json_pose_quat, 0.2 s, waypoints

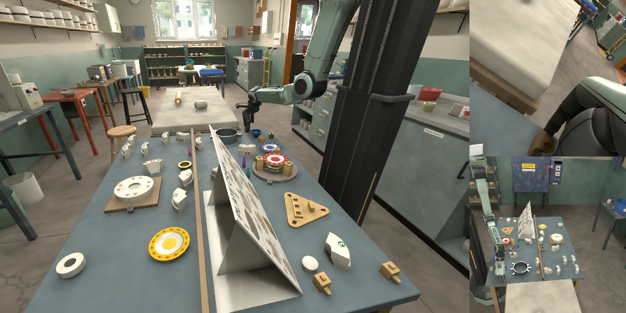R 184 -520 25, 0 0 -100, -16 -99 0, 10, tips 19 35 149, 21 76 150, 8 53 89, -13 49 79. Base. Camera 622 632 501, -26 -84 -48, -95 30 -1
{"arm": {"position": [0.184, -0.520, 0.025], "rotation": [0.002, -0.997, 0.078, -0.001], "gripper": 0.010, "thumb": [0.019, 0.035, 0.149], "index": [0.021, 0.076, 0.150], "middle": [0.008, 0.053, 0.089], "ring": [-0.013, 0.049, 0.079]}, "base": [0.000, 0.000, 0.000]}

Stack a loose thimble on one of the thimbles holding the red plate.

{"arm": {"position": [0.184, -0.521, 0.025], "rotation": [-0.002, -0.997, 0.074, 0.002], "gripper": 0.000, "thumb": [0.020, 0.050, 0.145], "index": [0.023, 0.062, 0.146], "middle": [0.008, 0.052, 0.086], "ring": [-0.013, 0.049, 0.076]}, "base": [0.001, 0.000, 0.000]}
